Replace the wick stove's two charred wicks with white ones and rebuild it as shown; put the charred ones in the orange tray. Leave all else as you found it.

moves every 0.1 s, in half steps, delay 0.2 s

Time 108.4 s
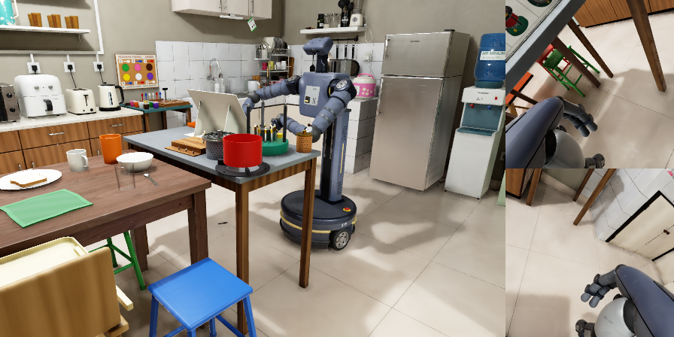C518 R458672854499600500469500595024t515527625i524566626m507566625r490540566l479539559e502571877 L518641773500600500595500530032t515476624i524430625m506430625r490460566l478461559e582603710

R500540500e500540500 L500540500e500540500
R500538500e500538500 L502538501e500540500
R500536500e500538500 L502538501e500538500
R500536500e500538500 L500538500e500538500
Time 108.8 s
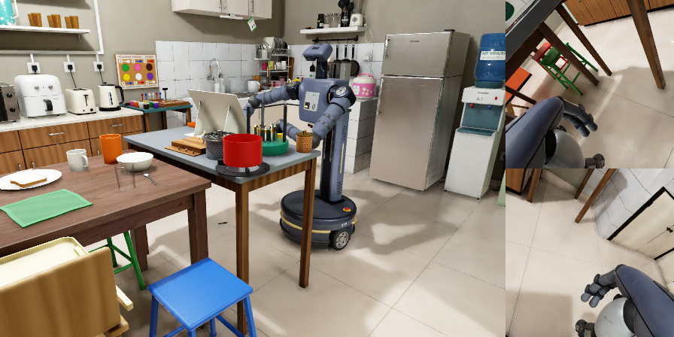C518 R458681854499600500470500595024t515527625i524566626m507566625r490540566l479539559e502580877 L518650773500600500595500530032t515476624i524430625m506430625r490460566l478461559e582612710

R502538501e500540500 L501538498e500538500
R500538500e500540500 L501538498e500538500
R500538500e500538500 L500538500e500538500
R500538500e500538500 L500538500e500538500
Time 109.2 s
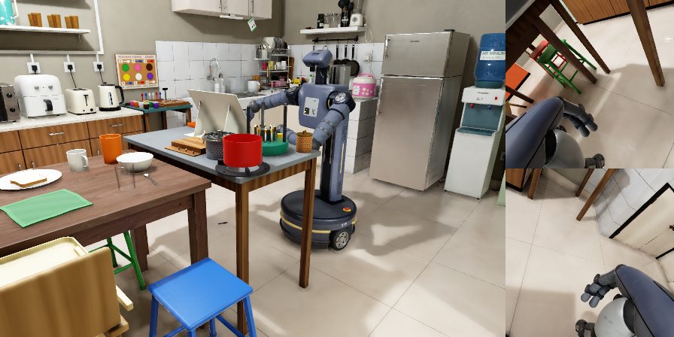C518 R458690854500600500470500595024t515527625i524566626m507566625r490540566l479539559e502588877 L518658773500600500595500530032t515476624i524430625m506430625r490460566l478461559e582620710

R501538498e500538500 L500536500e500538500
R500536500e500538500 L500536500e498538499
R500538500e500540500 L500540500e500540500
R500538500e500540500 L500540500e500540500
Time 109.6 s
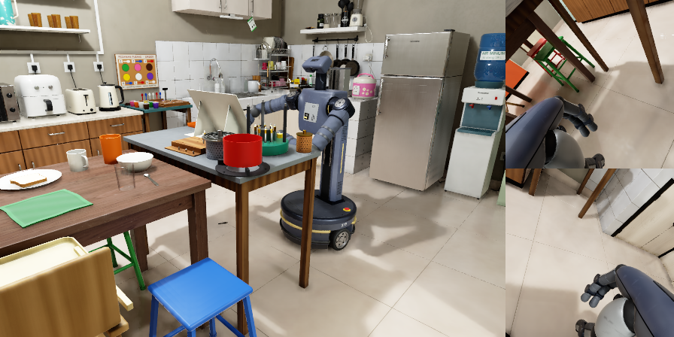C518 R458698854499600500469500595024t515527625i524566626m507566625r490540566l479539559e502597877 L518667773500600500595500530032t515476624i524430625m506430625r490460566l478461559e582629710

R500540500e500540500 L500540500e500540500
R500540500e500540500 L500540500e500540500
R500540500e500540500 L500540500e500540500
R500540500e500540500 L500538500e500540500
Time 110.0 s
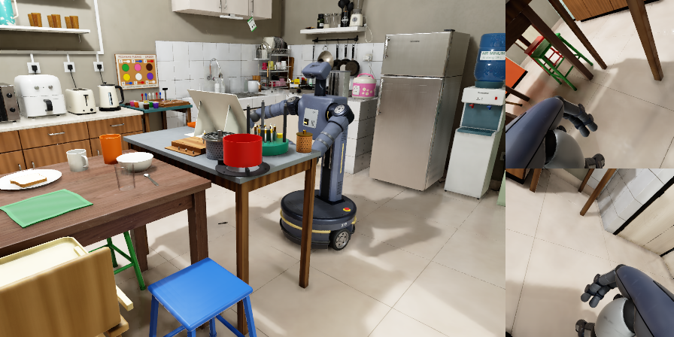C518 R458707854499600500470500595024t515527625i524566626m507566625r490540566l479539559e502606877 L518676773500600500595500530032t515476624i524430625m506430625r490460566l478461559e582638710

R500538500e500538500 L500536500e498540499
R501540498e500542500 L500540500e500540500
R500540500e500542500 L500542500e500540500
R502538501e500540500 L501540498e500540500
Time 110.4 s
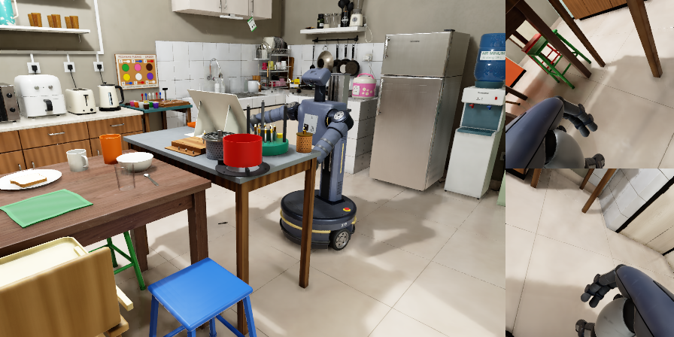C518 R458717854499600500470500595024t515527625i524566626m507566625r490540566l479539559e502615877 L518686773500600500595500530032t515476624i524430625m506430625r490460566l478461559e581647710

R500540500e500540500 L501540498e500540500
R500540500e500540500 L500540500e500540500
R500538500e500540500 L500540500e500540500
R500534500e501536503 L500534500e498538499
